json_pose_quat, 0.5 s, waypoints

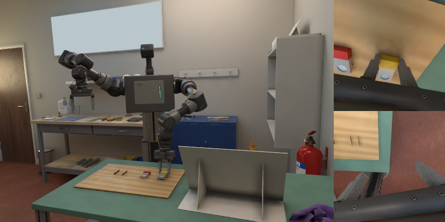R 455 -366 390, 0 0 -100, 0 -100 0, 110. L 581 116 30, 17 -4 -98, 26 96 0, 39. Base. Camera 1904 210 557, -99 -5 -14, -4 100 -4
{"right": {"position": [0.455, -0.366, 0.390], "rotation": [0.000, -1.000, 0.000, 0.000], "gripper": 0.110}, "left": {"position": [0.581, 0.116, 0.030], "rotation": [0.086, 0.132, 0.987, -0.010], "gripper": 0.039}, "base": [0.000, 0.000, 0.000]}

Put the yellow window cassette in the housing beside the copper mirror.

{"right": {"position": [0.455, -0.365, 0.390]}, "left": {"position": [0.514, 0.290, 0.089], "rotation": [0.087, 0.053, 0.995, -0.004], "gripper": 0.000}}
